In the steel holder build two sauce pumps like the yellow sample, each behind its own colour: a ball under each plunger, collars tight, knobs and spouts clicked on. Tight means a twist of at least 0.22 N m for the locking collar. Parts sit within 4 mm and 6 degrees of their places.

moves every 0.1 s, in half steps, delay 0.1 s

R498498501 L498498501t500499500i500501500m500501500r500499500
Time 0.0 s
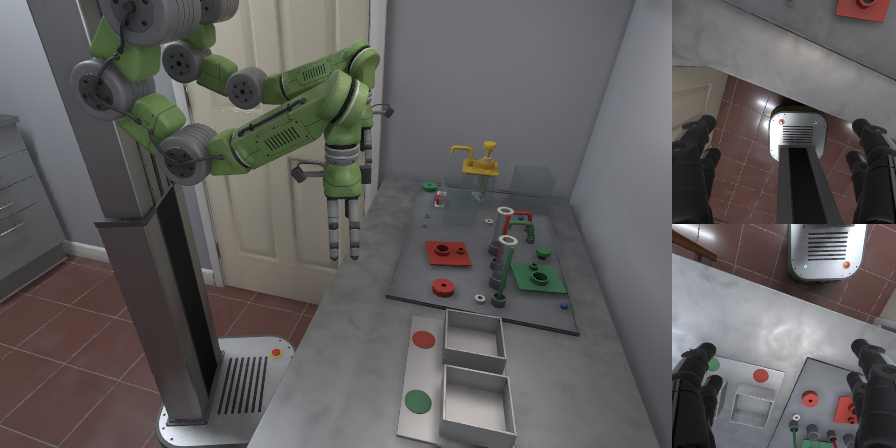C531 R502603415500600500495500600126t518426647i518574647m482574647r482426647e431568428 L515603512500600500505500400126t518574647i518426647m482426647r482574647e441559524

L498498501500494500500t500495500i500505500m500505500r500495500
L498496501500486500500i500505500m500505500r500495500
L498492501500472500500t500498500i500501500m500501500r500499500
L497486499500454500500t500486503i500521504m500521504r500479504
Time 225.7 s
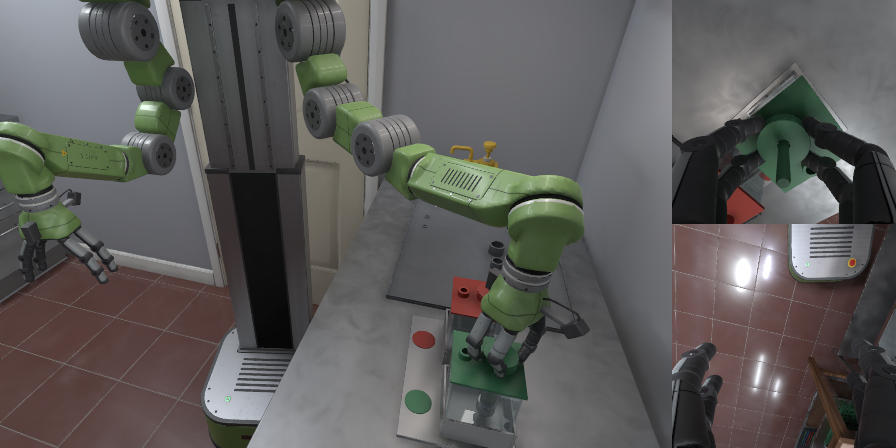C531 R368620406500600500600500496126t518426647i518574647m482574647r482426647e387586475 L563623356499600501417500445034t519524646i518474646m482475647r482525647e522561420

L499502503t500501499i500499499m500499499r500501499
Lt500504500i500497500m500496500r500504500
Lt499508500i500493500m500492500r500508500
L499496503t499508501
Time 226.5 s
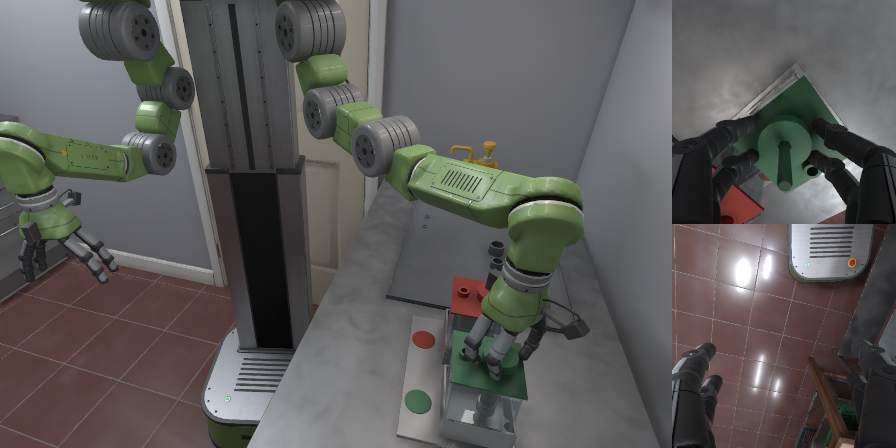C531 R368620406500600500600500496126t518426647i518574647m482574647r482426647e387586476 L563623356499600501418500443051t519533646i518467646m482467646r482533646e522562421

L498488501499418498500
L497492503499400498500
L497496503500390500500
L499498503500388500500
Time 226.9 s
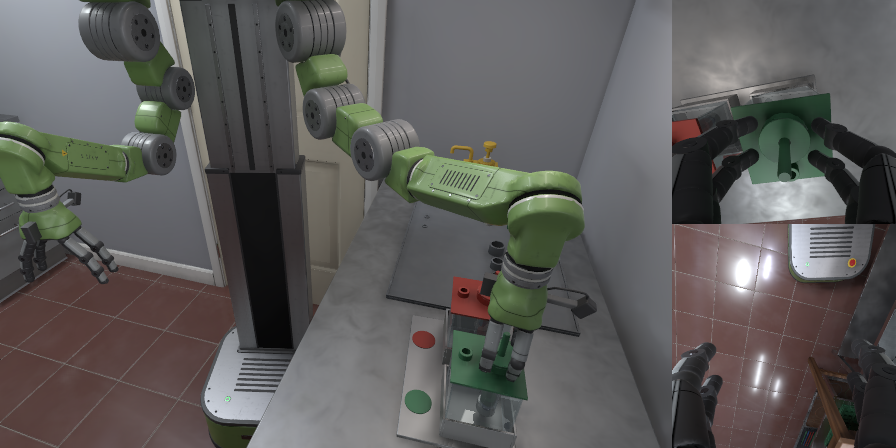C531 R368620406500600500600500496126t518426647i518574647m482574647r482426647e387586476 L563621356500600500465500406051t519533646i518467646m482467646r482533646e521564421

L498496501500388500500
L499498503500388500500
L497498503500388500500
L497496503500388500500
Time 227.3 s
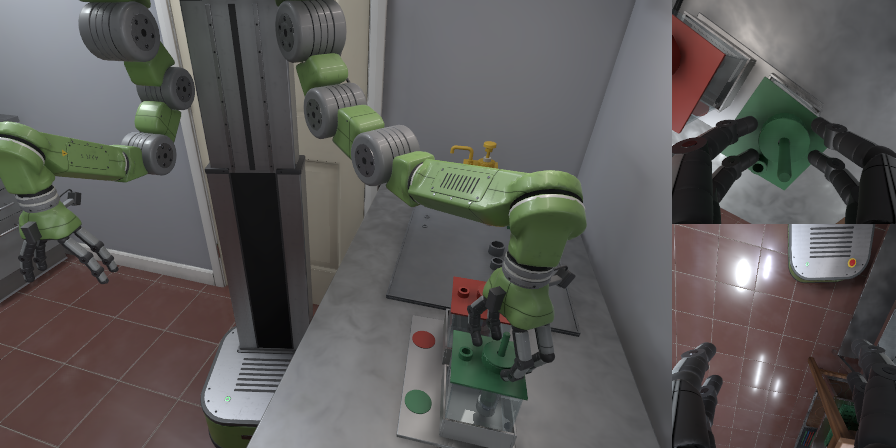C531 R368620406500600500600500496126t518426647i518574647m482574647r482426647e387586476 L563621356500600500543500410051t519533646i518467646m482467646r482533646e522566421

L498496501500386500500
L499496503500386500500
L499498503500386500500
L497498503500388500500
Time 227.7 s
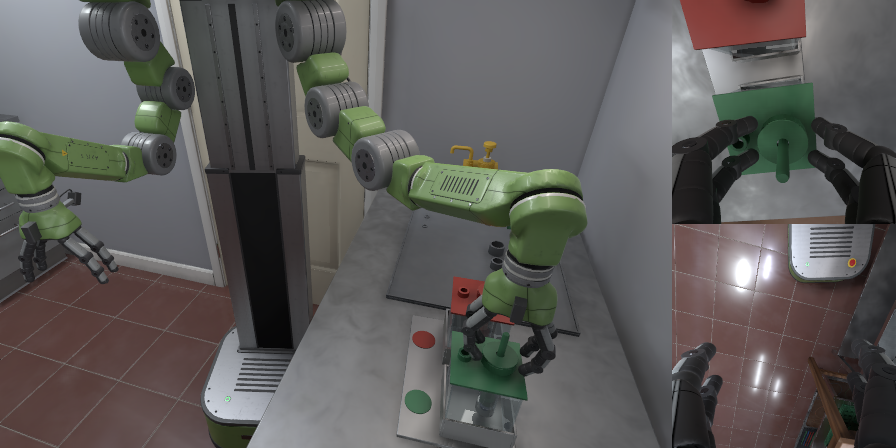C531 R368620406500600500600500496126t518426647i518574647m482574647r482426647e387586476 L563621356499600500595501469051t519533646i518467646m482467646r482533646e522568420

L498496501500388500500
L498496501499388498500
L499502503499400498500
L497508503500416500500
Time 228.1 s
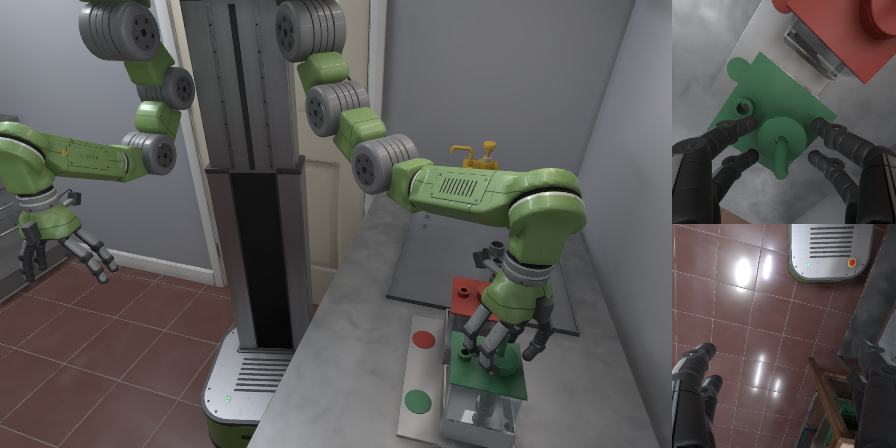C531 R368620406500600500600500496126t518426647i518574647m482574647r482426647e387586476 L563621356500600500589500546051t519533646i518467646m482467646r482533646e522570420

L499506503500448500500
L498500501500478500500
hold
hold
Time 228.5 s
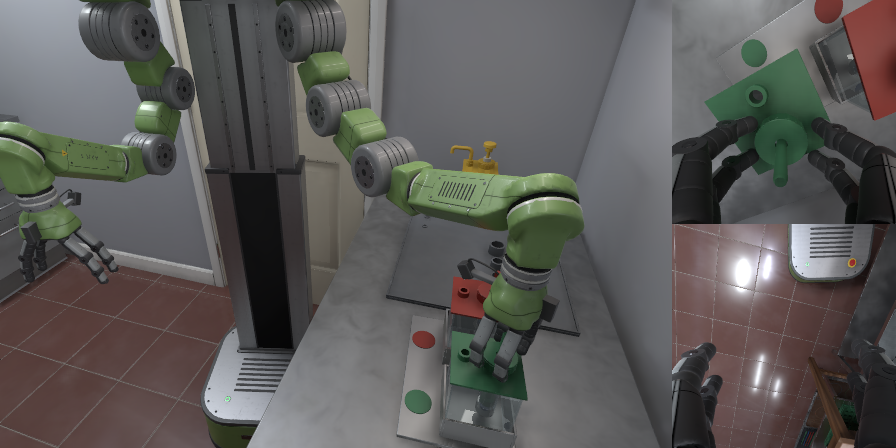C531 R368620406500600500600500496126t518426647i518574647m482574647r482426647e387586476 L563622356500600500570500571051t519533646i518467646m482467646r482533646e522571420

L497498503t500499500i500501500m500501500r500499500
Lt500493500i500507500m500507500r500493500
Lt500489500i500511500m500512500r500488500
Lt500489500i500511500m500512500r500488500
L499498503t499500500i500501500m500502500r500499500
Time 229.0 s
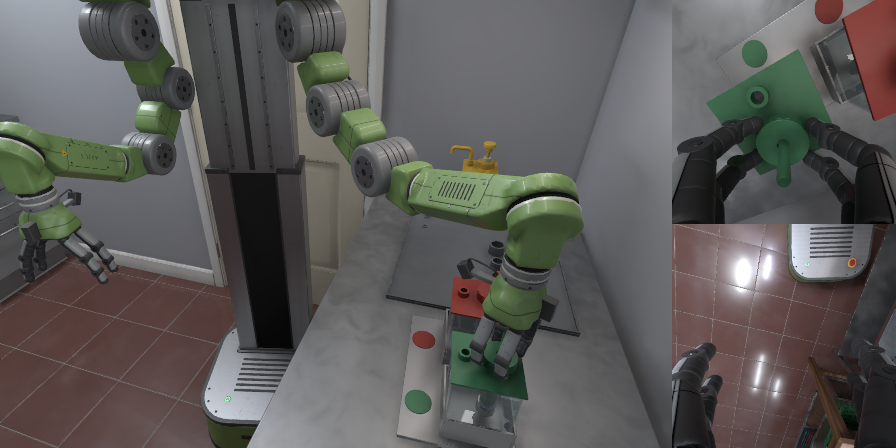C531 R368620406500600500600500496126t518426647i518574647m482574647r482426647e387586476 L563622356500600500570500571039t519527646i518472646m482472647r482527647e522572421

Lt500492497i500514495m500515495r500487495
Lt500481492i500529488m500530487r500472488
Lt500474489i500537482m500539481r500463482
Lm500537482
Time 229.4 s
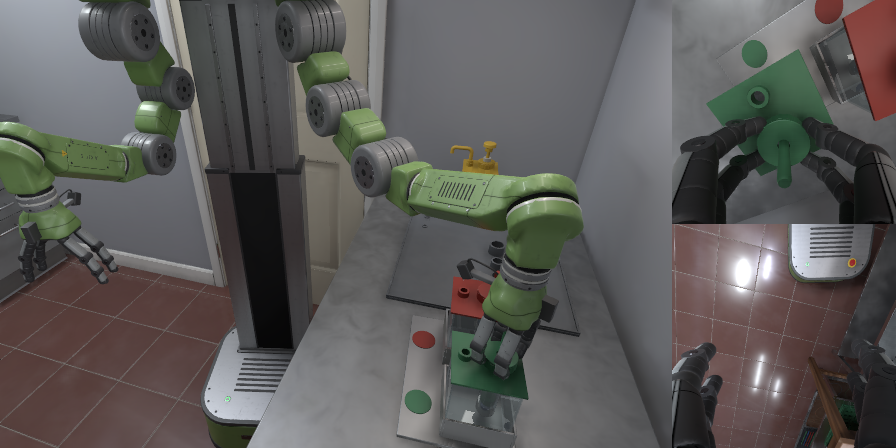C531 R368620406500600500600500496126t518426647i518574647m482574647r482426647e387586476 L563622356500600500570500571032t519524645i518476645m482475646r482524646e522572421

Li500535484r500465483
L499496503500502500500
L499500503500522500500
L499502503500550500500
